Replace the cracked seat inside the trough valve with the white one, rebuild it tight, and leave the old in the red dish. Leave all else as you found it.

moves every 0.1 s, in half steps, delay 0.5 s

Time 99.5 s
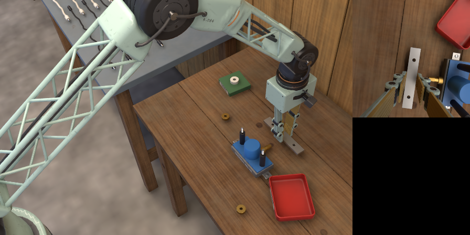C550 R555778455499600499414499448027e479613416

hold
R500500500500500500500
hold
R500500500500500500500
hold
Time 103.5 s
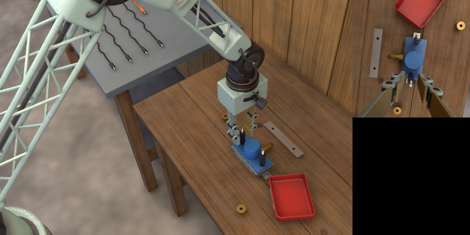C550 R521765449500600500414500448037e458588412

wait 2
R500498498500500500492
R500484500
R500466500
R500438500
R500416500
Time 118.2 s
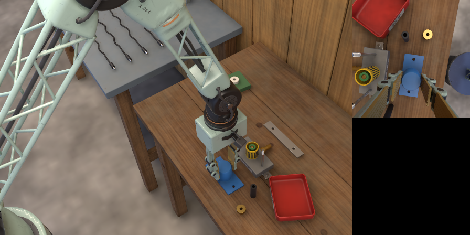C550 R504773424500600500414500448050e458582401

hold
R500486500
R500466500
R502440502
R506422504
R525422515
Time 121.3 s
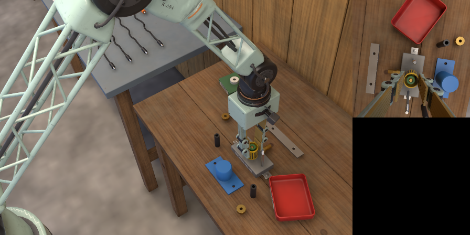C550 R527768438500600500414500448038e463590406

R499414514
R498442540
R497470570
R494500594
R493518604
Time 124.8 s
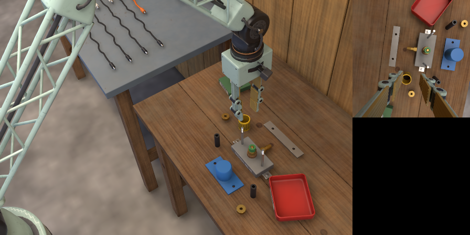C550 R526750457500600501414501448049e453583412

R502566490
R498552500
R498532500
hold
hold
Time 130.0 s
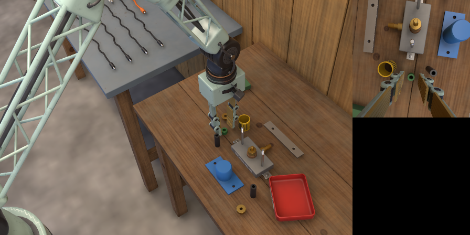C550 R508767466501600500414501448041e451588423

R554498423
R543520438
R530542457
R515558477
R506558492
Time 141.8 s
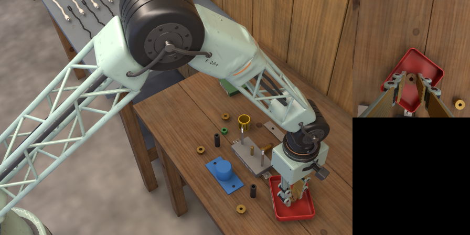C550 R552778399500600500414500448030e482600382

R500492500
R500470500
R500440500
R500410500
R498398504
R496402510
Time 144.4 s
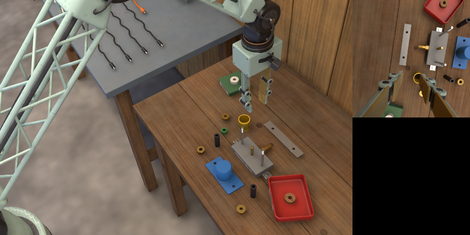C550 R532753478500600499414499448048e457595427

R477528601
R480546585
R487558559
R493554528
R498536508
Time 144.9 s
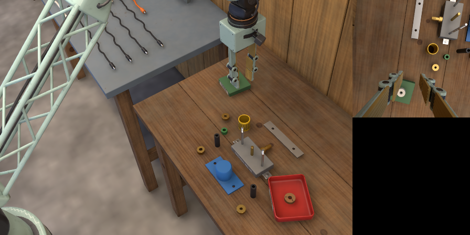C550 R524755509500600498414499448048e453605443

R500516500
hold
hold
R502518498
R504534498
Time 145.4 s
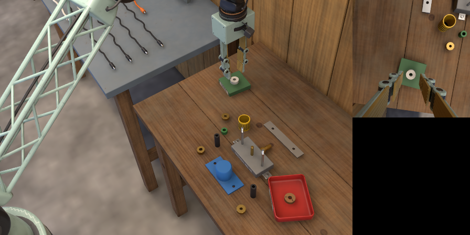C550 R521766523500600498414499448048e453616453

R504542498
R502530500
R500514500
hold
hold
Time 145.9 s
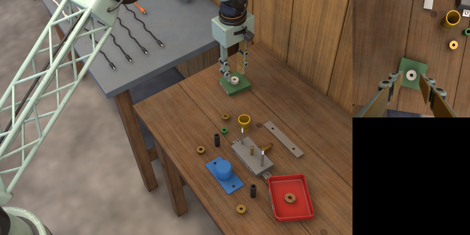C550 R521769523500600500414500448048e454618454

hold
R500502500500500500475
hold
hold
hold
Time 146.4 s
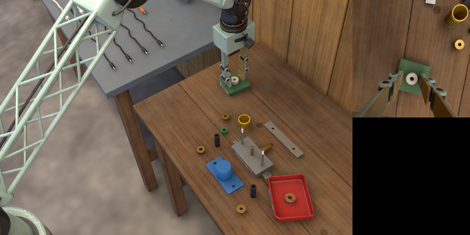C550 R521774523500600500414500448048e455620454

hold
hold
R500490498
R500470494500500500490
R501448476
R504438448
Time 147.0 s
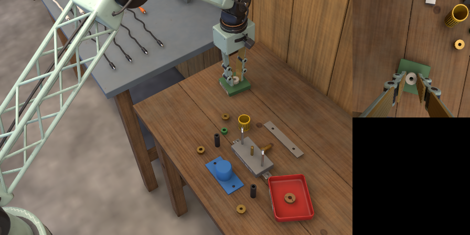C550 R521774523500600500414500448030e455620454

R506444418
R507458398
R509470389
R509476387
R509476385
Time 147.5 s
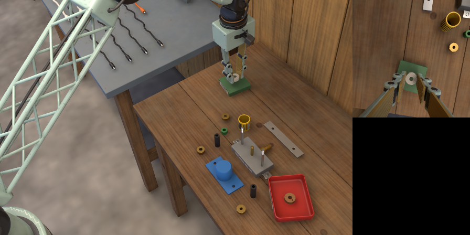C550 R522766517501600500414501448030e453612449

R507476386
R509476385
R509476387
R509478385
R509476385
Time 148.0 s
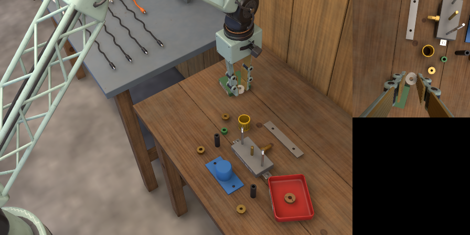C550 R524756486501600502414502448030e453596431

R509482385
R509490387
R507512404
R507540430
R504560460
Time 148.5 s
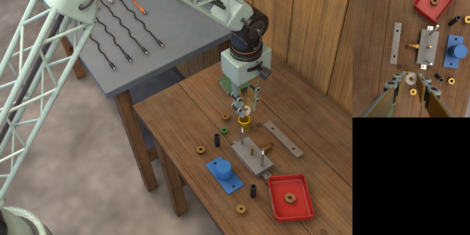C550 R526750457501600502414502448030e453584413

R503558484
R500538498
hold
hold
R500498500
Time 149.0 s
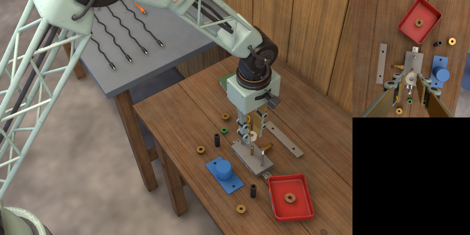C550 R527756438500600501414500448030e458583403

hold
R500506500
R500512502
R500520502
R500524500
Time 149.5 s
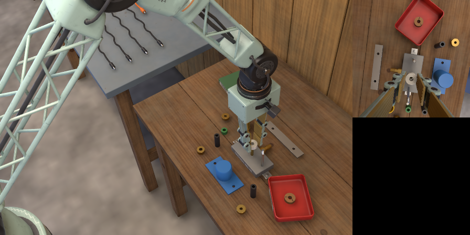C550 R527761438500600500414500448030e460586404

R500532500
R500542500
R500542500
R500532500
R500518500
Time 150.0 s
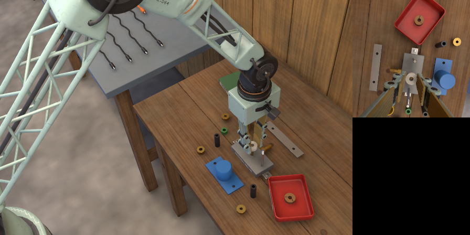C550 R527765438500600500414500448030e462588405

hold
hold
hold
R500502500500500500512
hold
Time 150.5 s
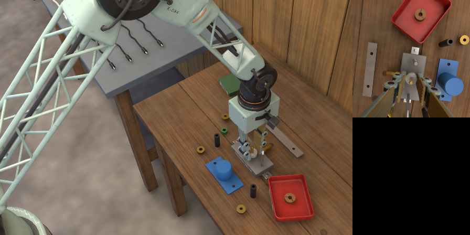C550 R527773438500600500414500448030e466593407

hold
hold
hold
hold
R500500500
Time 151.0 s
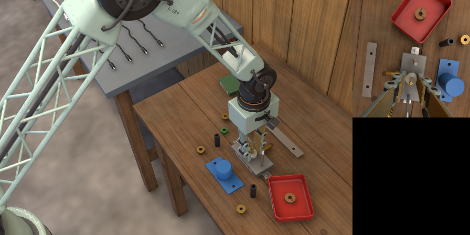C550 R527773438500600500414500448031e466593407

R500480500
R500456500500498500500
R500422500500494500500
R500404502500492500500
R488408505500492500500
R470428507500492502500
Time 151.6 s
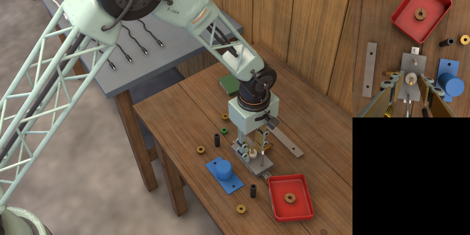C550 R527772438500600500414500448042e465592407

R439464515498492502500
R413492522498492502500
R395512529498492502500
R393522529500492502500
R393534527500492502500
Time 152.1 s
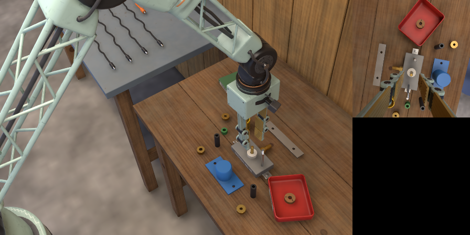C550 R525751439501600501418501443042e453579402

R399546525500492502500
R419564522500492504500
R443576515500492504500
R472572507
R490552500502496504500
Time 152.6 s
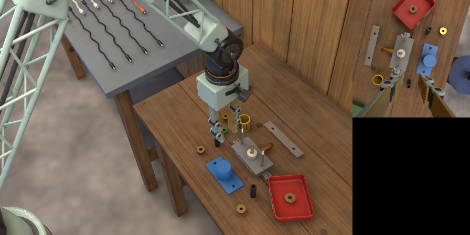C550 R502753445501600500422501438042e441573408

R500526498
hold
R500500500500500500500
hold
hold
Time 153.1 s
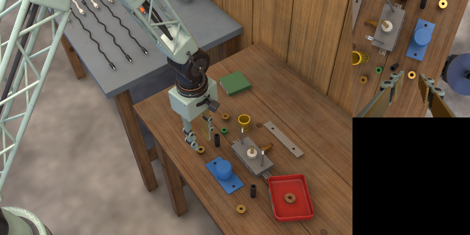C550 R486769449501600499426500433042e444580418

R500520500
R500538500
R500544500
R500530500
R500516500
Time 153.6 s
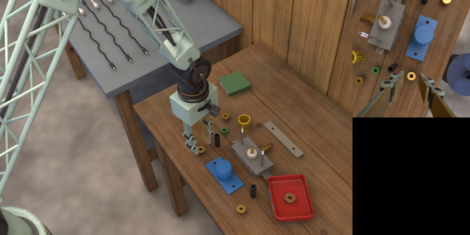C550 R486771448500600500426500432042e445580418

hold
hold
R500502500500500500476
hold
hold
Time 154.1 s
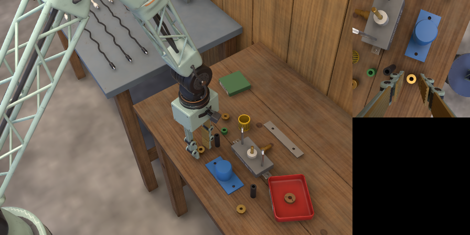C550 R486779448500600500426500432042e450586421

hold
hold
hold
R500498500
R500482500500502500490
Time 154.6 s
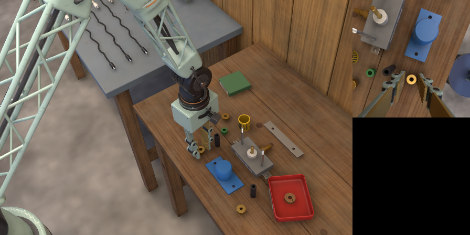C550 R486779448500600500426500432026e450586421

R500460500500504500500
R506432498500506500500
R516418497500506500500
R540416490500508502500
R565428483500508502500
R587444476498508502500
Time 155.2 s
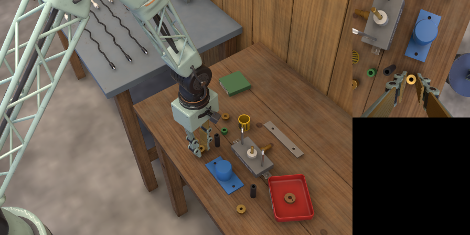C550 R486776448500600500425500434025e448583420

R597454473498508500500
R601462473498508498500
R599468473500508496500
R593482476500508496500
R583502478500508496500
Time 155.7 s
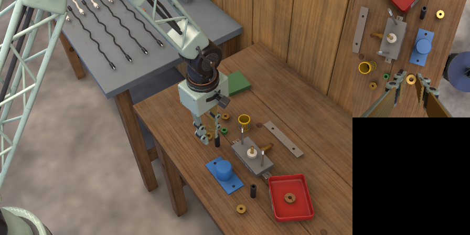C550 R499756445499600500421500439025e443574409

R559532485500508496500
R534554490498506496500
R514558497500506496500
R504546500
R498524500500502498500
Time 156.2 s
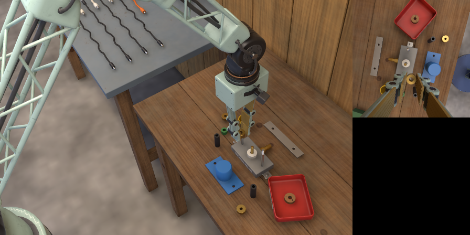C550 R523750439499600501417499445025e453579402

R498508500
hold
hold
R500510502
R500520502
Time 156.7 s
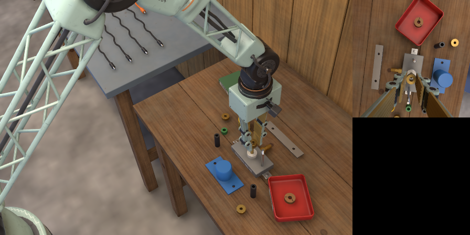C550 R528761438500600500414500448025e460586404

R500532502
R500534500
R500534500
R500528500
R500516500
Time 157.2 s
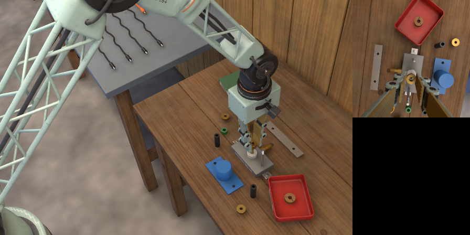C550 R528763438500600500414500449025e461587405

hold
hold
hold
R500502500500500500513
hold
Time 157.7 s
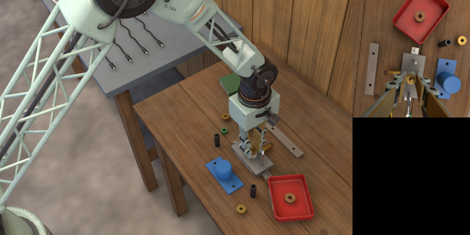C550 R528770438500600500414500448025e465591407

hold
hold
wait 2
R500496500
R500478500
R498458502
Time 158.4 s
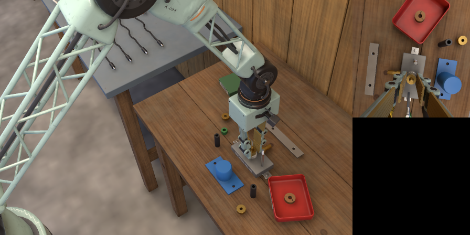C550 R528771438500600500414500449038e465591407

R489444515
R478444533
R461462560
R446482579
R438506591
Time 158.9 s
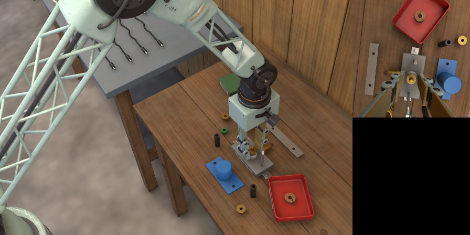C550 R528768438500600500414500449038e462589406

R438518589
R448538577
R459556560
R476558535
R491546514
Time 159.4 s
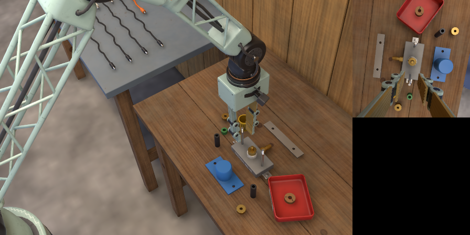C550 R518758451500600500414500449038e452583414

R498524502
hold
hold
hold
R500520500
